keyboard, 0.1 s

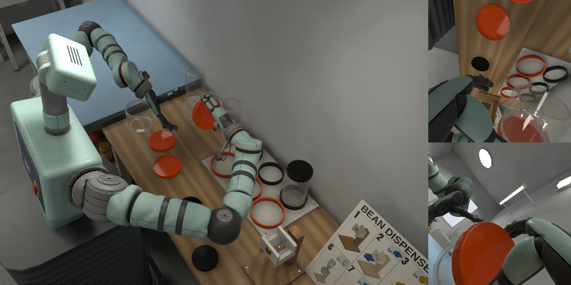R -19 902 951, -44 50 74, -31 -86 40, 81, tips 12 -19 99, 18 93 101, 4 93 104. L -118 909 979, 100 10 -2, 9 -81 58, 81, tips 13 25 94, 18 -104 94, 4 -106 94. Base. Camera 1173, 0 74 67, 100 0 0

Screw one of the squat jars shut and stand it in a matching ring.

L> f6 w8 i2 e3 l4
